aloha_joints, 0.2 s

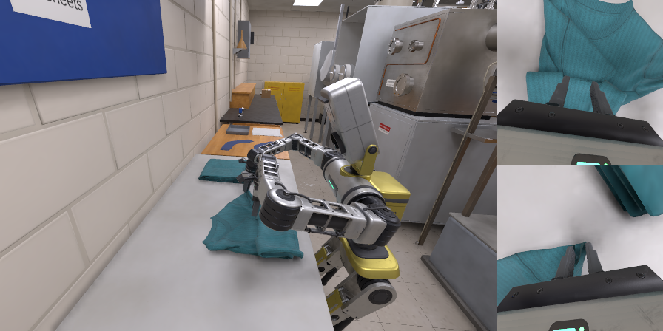R joints 94 67 -99 110 -102 81 -106, 447 -329 882, 18 -10 -98, -50 -87 0, 22. L joints 105 17 -92 106 -85 89 -92, 392 1 977, 17 0 -99, -2 -100 -1, 40. Torso joints 356. Base. Camera 390 752 1501, 4 -91 -41, -100 -6 4
[1.833, 0.290, -1.602, 1.842, -1.484, 1.546, -1.609, 0.36, 1.632, 1.166, -1.723, 1.915, -1.782, 1.413, -1.849, 0.20, 0.356, 0.000, 0.000, 0.000]

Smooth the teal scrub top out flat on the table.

[1.840, 0.252, -1.619, 1.794, -1.467, 1.551, -1.527, 0.37, 1.633, 1.168, -1.722, 1.914, -1.781, 1.413, -1.853, 0.21, 0.354, 0.000, 0.000, 0.000]
